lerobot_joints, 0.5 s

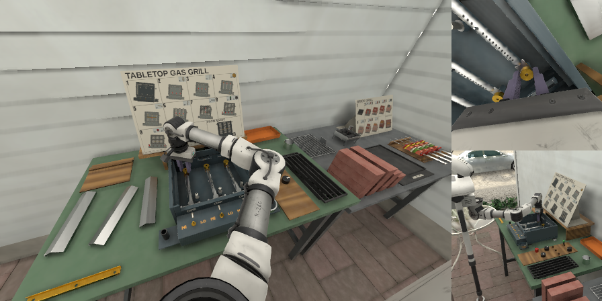R joints 47 92 -85 93 -88 95 -102, 787 -8 934, 0 0 -100, 53 85 0, 26. Torso joints 633. Base. Head -19 38. Camera 252 -28 1437, 75 -25 -62, -32 -95 0
{"j1.pos": 47.1, "j2.pos": 91.6, "j3.pos": -85.1, "j4.pos": 92.6, "j5.pos": -88.4, "j6.pos": 94.8, "j7.pos": -102.1, "grip.pos": 24, "t1.pos": 632.9, "forward.pos": 0.0, "left.pos": 0.0, "turn_left.pos": 0.0, "pan.pos": -18.6, "tilt.pos": 38.1}

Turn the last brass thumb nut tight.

{"j1.pos": 47.0, "j2.pos": 89.4, "j3.pos": -84.5, "j4.pos": 92.8, "j5.pos": -90.6, "j6.pos": 95.5, "j7.pos": -85.4, "grip.pos": 0, "t1.pos": 643.4, "forward.pos": 0.1, "left.pos": 0.1, "turn_left.pos": 0.0, "pan.pos": -18.6, "tilt.pos": 38.1}
